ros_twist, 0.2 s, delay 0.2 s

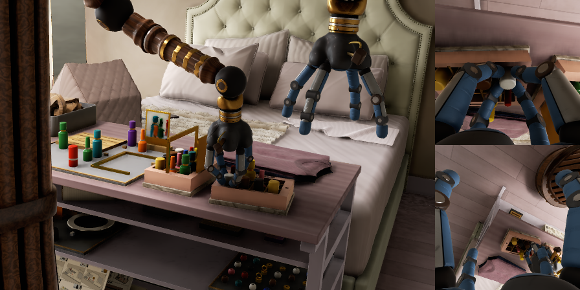R 414 -502 326, 0 0 -100, 0 100 0, 195, tips 0 -110 179, 109 0 179, 0 109 179, -109 0 179. L 544 -146 75, 19 8 -98, -91 38 -14, 23, tips 0 21 178, 21 0 179, 0 -21 178, -22 1 178. Base. Camera -594 -1002 553, 76 60 -26, 63 -77 6

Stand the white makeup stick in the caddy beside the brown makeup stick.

right_twist: {linear: {x: 0.000, y: 0.000, z: 0.000}, angular: {x: 0.00, y: 0.00, z: 0.00}}
right_gripper: {position: 0.195}
right_thumb: {thumb_x: 0.000, thumb_y: 0.000, thumb_z: 0.000}
right_index: {index_x: 0.000, index_y: 0.000, index_z: 0.000}
right_middle: {middle_x: 0.000, middle_y: 0.000, middle_z: 0.000}
right_ring: {ring_x: 0.000, ring_y: 0.000, ring_z: 0.000}
left_twist: {linear: {x: 0.001, y: 0.000, z: 0.003}, angular: {x: 0.00, y: 0.00, z: 0.00}}
left_gripper: {position: 0.026}
left_thumb: {thumb_x: 0.000, thumb_y: 0.048, thumb_z: 0.021}
left_index: {index_x: 0.067, index_y: -0.003, index_z: 0.031}
left_middle: {middle_x: -0.001, middle_y: -0.059, middle_z: 0.027}
left_ring: {ring_x: -0.055, ring_y: 0.000, ring_z: 0.025}
cmd_vel: {linear: {x: 0.000, y: 0.000}, angular: {z: 0.00}}
